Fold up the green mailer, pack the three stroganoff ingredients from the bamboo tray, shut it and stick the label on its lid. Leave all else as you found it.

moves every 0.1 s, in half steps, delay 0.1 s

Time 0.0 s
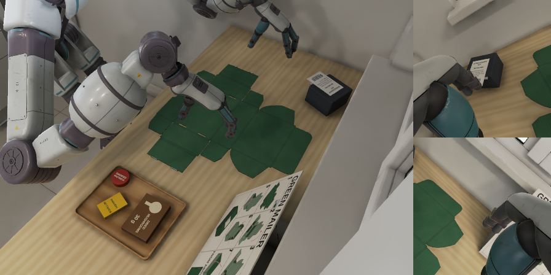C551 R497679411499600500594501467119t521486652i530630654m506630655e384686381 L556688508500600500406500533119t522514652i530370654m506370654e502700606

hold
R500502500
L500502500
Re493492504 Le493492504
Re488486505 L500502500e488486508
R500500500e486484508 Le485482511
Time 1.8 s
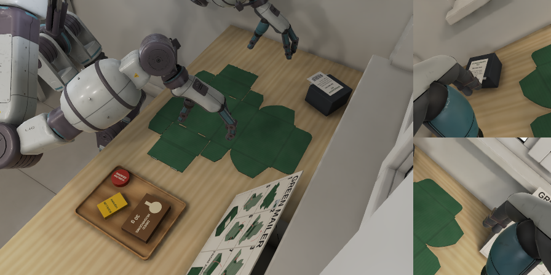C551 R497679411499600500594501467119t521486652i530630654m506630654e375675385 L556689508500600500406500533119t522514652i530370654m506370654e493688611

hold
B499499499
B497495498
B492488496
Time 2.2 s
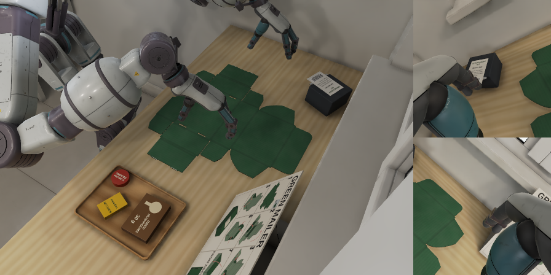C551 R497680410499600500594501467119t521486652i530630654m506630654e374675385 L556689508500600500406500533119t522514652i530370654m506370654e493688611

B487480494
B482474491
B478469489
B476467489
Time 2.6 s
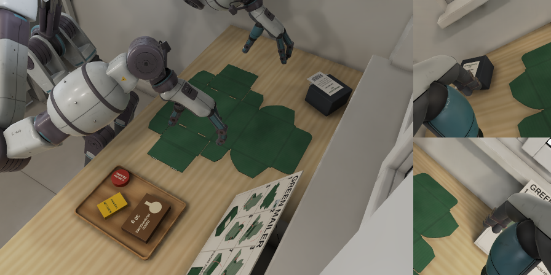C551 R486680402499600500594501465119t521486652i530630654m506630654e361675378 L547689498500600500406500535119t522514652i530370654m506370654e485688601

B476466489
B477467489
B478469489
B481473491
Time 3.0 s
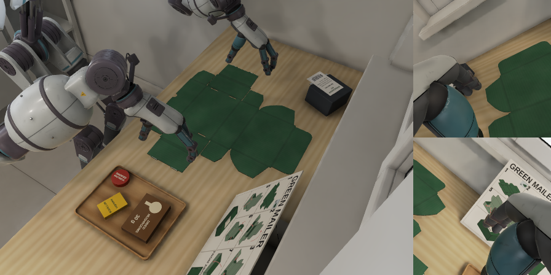C551 R468679389499600500593501462119t521486652i530630654m506630654e342675369 L531689483500600500408500538119t522514652i530370654m506370654e473688588

B486479493
B491486496
hold
hold
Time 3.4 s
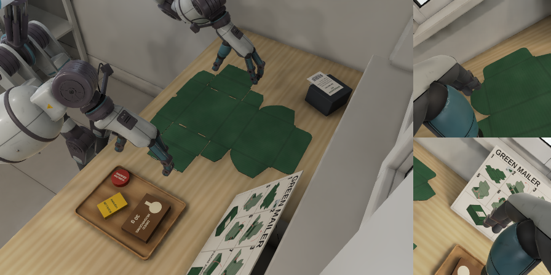C551 R456679381500600501592501461119t521486652i530630654m506630654e333675365 L522689474500600500408500540119t522514652i530370654m506370654e467688582

hold
hold
hold
hold
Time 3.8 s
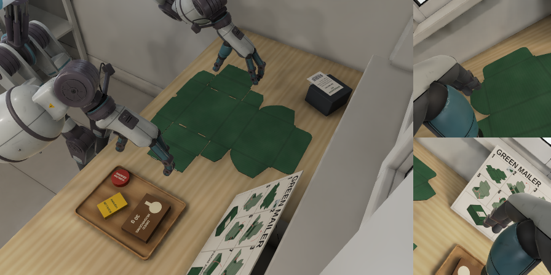C551 R458679382499600500592501461119t521486652i530630654m506630654e334675365 L523689475500600500408500540119t522514652i530370654m506370654e467688582

hold
hold
hold
hold
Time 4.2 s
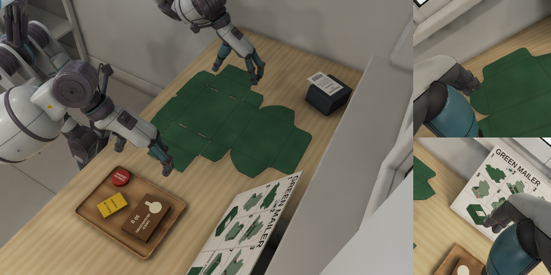C551 R457679382499600500592501461119t521486652i530630654m506630654e334675365 L523689474500600500408500540119t522514652i530370654m506370654e467688582

hold
R500502500 L500502500
R500504500e496496504 L500504500e494496503
Re492490506 Le492488506
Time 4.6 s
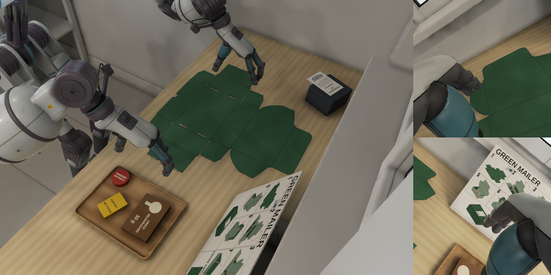C551 R457680382499600500592501461119t521486652i530630654m506630654e333675365 L522690474500600500408500540119t522514652i530370654m506370654e467688582

Re489482509 L500502500e487478507
R499504501e485478513 Le482474510
Re482472516 Le478468512
R500504500e481468518 L499504501e475462512
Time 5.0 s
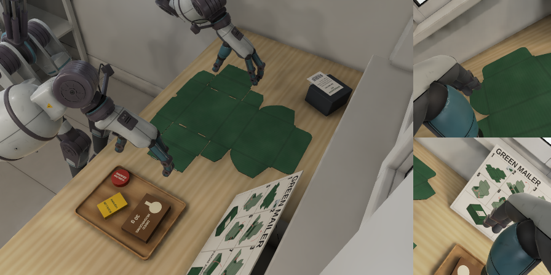C551 R457680382499600500592501461119t521486652i530630654m506630654e331670368 L523689474500600500408500540119t522514652i530370654m506370654e464682584

Re479466519 Le474458513
Re481464520 Le474456513
Re481464520 Le473454511
Re484466520 Le475456509
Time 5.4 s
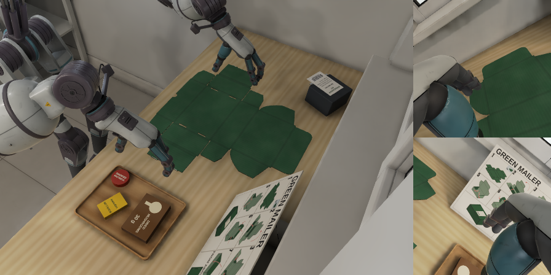C551 R458680382499600500592501461119t521486652i530630654m506630654e327663371 L523690474500600500408500540119t522514652i530370654m506370654e459673586

R499500499e485470519 L500502500e478458506
Re489474517 L500500500e479464505
R500498500e492480514 Le483470503
R500498500e496484510 L500498500e487478502
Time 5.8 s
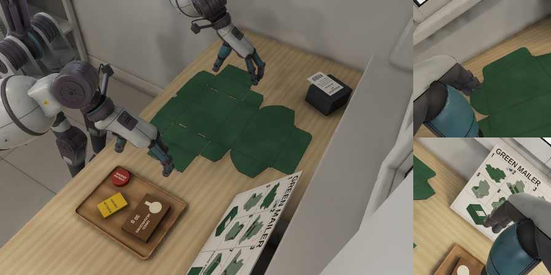C551 R457680381499600500592501461119t521486652i530630654m506630654e324657375 L523689474500600500408500540119t522514652i530370654m506370654e455665587

R501498501e497490506 L500498500e492486500
hold
R500498500 L500498500
hold
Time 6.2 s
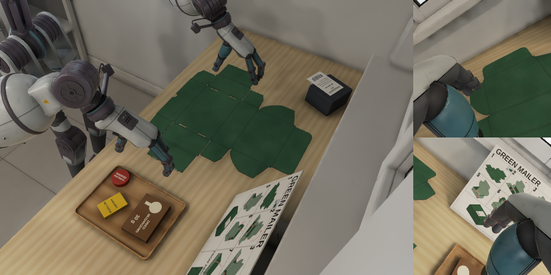C551 R457680382499600500592501461119t521486652i530630654m506630654e324656376 L522690475500600500408499540119t522514652i530370654m506370654e453663587

hold
hold
E502499
E519492
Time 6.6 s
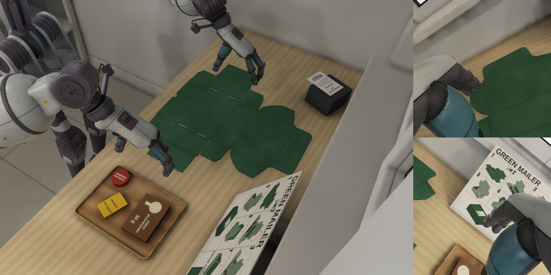C551 R457680382499600500592501461119t521486652i530630654m506630654e324656376 L522689475500600500408500540119t522514652i530370654m506370654e453663587

E546481
E573470
E585466
E574470
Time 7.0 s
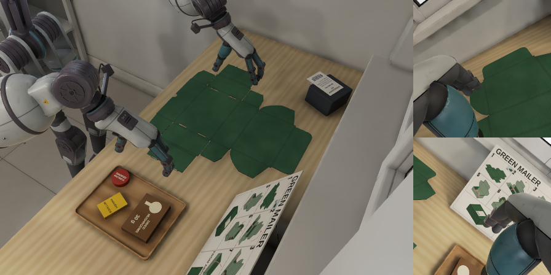C551 R457680382499600500592501461119t521486652i530630654m506630654e324656376 L523689474500600500408500540119t522514652i530370654m506370654e453663587

hold
hold
hold
hold
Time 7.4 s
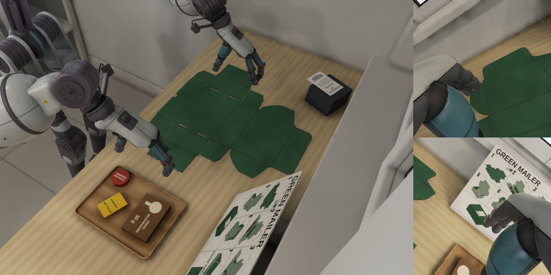C551 R457680382499600500592501461119t521486652i530630654m506630654e324656376 L523689474500600500408500540119t522514652i530370654m506370654e453663587

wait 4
L499498503500498500500
L495496509501496502500e486514493
L490494517501492502500e472530486
L486496528503488503500e460540483
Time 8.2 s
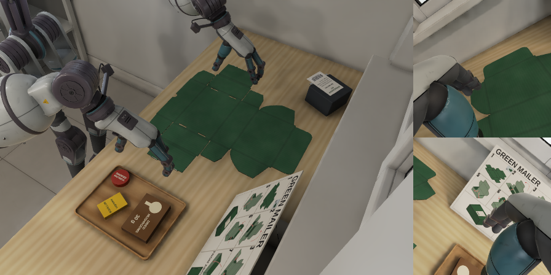C551 R458679382499600500592501461119t521486652i530630654m506630654e324656376 L522689476499600500408499538119t522514652i530370654m506370654e451666586

L482498543504484505500e450548480
L479498557506480508500e439552476
L474506575507476512500e430556474
L471512589510472513500e421556474
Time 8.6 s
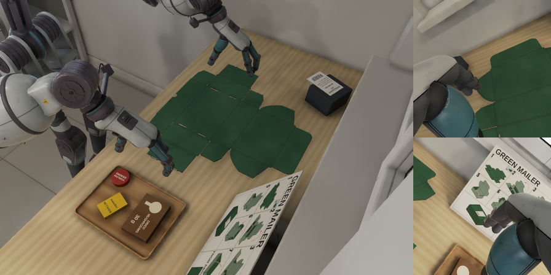C551 R457680382499600500592501461119t521486652i530630654m506630654e324656376 L518688486494600502404494526119t522514652i530370654m506370654e438677582

L464522601511470515500e416556473
L455528607511470519500e415550476
L451530607511470521500e419544479
L450526600511472519500e428534479
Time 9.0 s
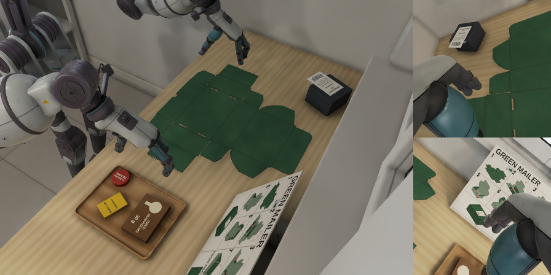C551 R457680382499600500592501461119t521486652i530630654m506630654e324656376 L509693507482598504402481505119t522514652i530370654m506370654e420687578

L451528587510476518500e436528484
L458524569509482516500e452520490
L472514545507488510500e471510493
L485506522505494507500e487504495
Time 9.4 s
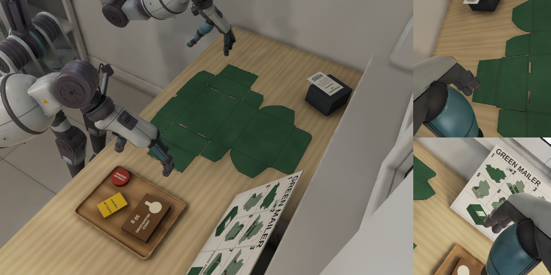C551 R457679382499600500592501461119t521486652i530630654m506630654e324656376 L500697524470595505405471488119t522514652i530370654m506370654e409692575

hold
hold
L502500499
hold
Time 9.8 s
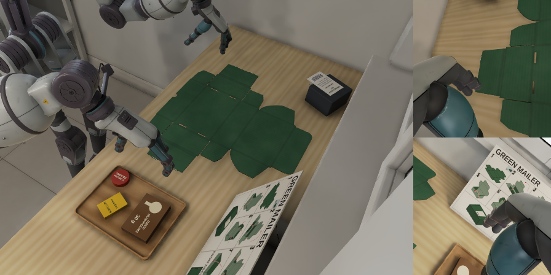C551 R457679381499600500592501461119t521486652i530630654m506630654e324656376 L498698525468595506406469486119t522514652i530370654m506370654e409692575

R510504522500494500500t500503501i500497501m500496500
R529512561500486500500t500506501i500493501m500493500
R544518594498480501500t500510501i500490501m500490500
R550520605497476499500t500511501i500490500m500490500
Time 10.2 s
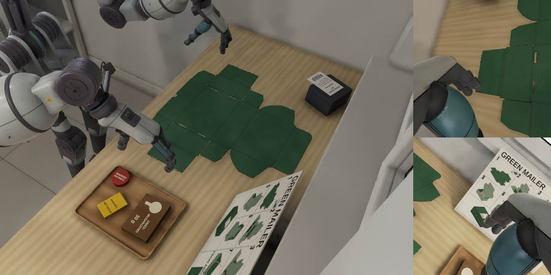C551 R461681390499600500594501467113t521491653i530624655m506625654e330659378 L498698525468595506406469486119t522514652i530370654m506370654e409692575

R550518605497476499500t500511500i500491500m500489500
R548518604500476500500t500510500i500490500m500489500
R545518603500476500500t500503500i500498500m500499500
R547520602499476498500t500513500i500491500m500496500
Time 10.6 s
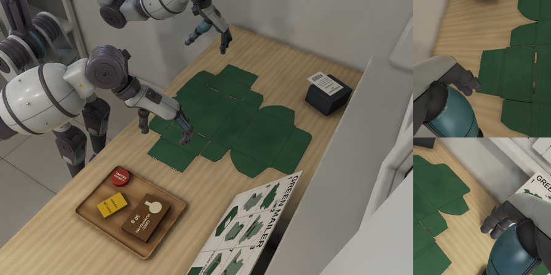C551 R471685411499600499599501483087t522504653i530611655m506612654e342665385 L498698525468594506406469486119t522514652i530370654m506370654e409692575

R548520604499476498500t500502500i500499500
R548520604500476500500t500502500i500499500m500498500
R547520602500476500500t500497500i500501500m500498500
R547520602499476498500
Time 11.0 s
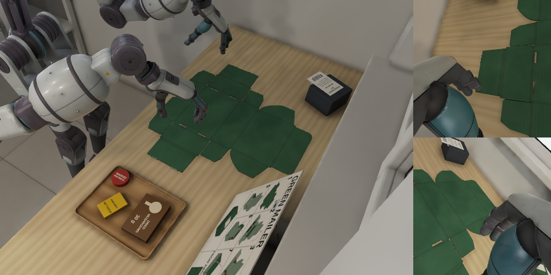C551 R481689433500600498600500501081t521508654i530609655m506610654e355670393 L498698525468595506406469486119t522514652i530370654m506370654e409692575

R547520602499476498500
R548518604499476498500
R548518604500476500500
R547520602500476500500
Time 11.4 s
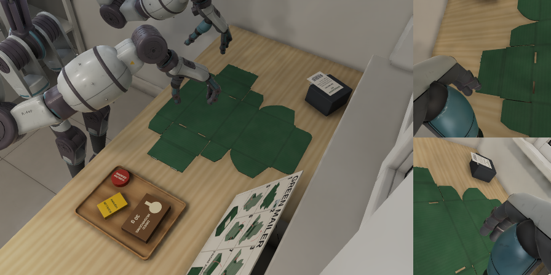C551 R490693454501600496598500518081t521508654i530609655m506609654e369672403 L498698525468595506406469486119t522514652i530370654m506370654e409692575

R537514580499482498500
R518506540
R504500509502498499500
hold
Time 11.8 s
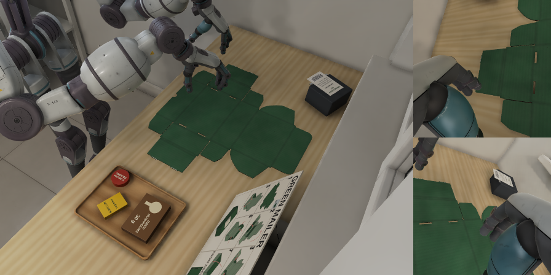C551 R497696468501600496596500528081t521508654i530609655m506609654e375673409 L499698525468594506406469486119t522514652i530370654m506370654e409692575

hold
R501550497 L506516504499498503500t500497501i500503501m500503500
R504598498 L510530509499496507500t500494501i500507501m500507500
R502626499 L511538510498494510500t500490501i500510501m500510500
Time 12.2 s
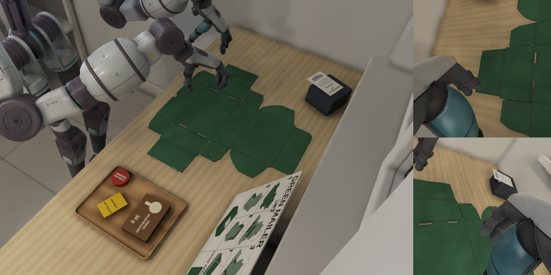C551 R497702467501600497596500528081t521508654i530609655m506609654e373675410 L499700526467594506406468485119t522512652i530372654m506371654e409692575

R503612497 L513532510500494509500t500489500i500510500m500511500e511496515
R500596500 L511532510500494509500t500489500i500509500m500511500e518490531
R500580500 L509534511500494509500t499490500i500510500m500511500e513492525
R501558502 L511532510497494508500t500490500i500510500m500511500e505498507
